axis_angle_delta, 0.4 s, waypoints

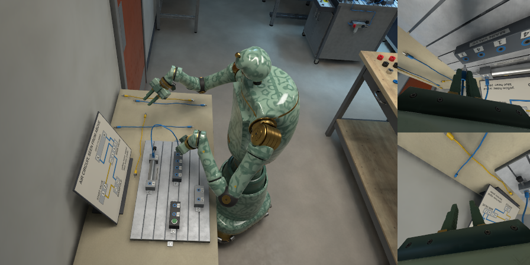R 585 -169 210, 69 23 -68, -60 70 -38, 28. L 426 81 109, 38 -40 -83, 73 69 0, 12. Base. Camera 513 1058 1324, -12 -66 -74, -99 9 8

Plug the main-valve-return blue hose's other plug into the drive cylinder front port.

right position: -0.1 0.0 0.0
left position: 0.0 0.0 -0.8; rotation: -0.58 -0.81 0.05 0.5; gripper: 0.0
base: 0.0 0.0 0.1
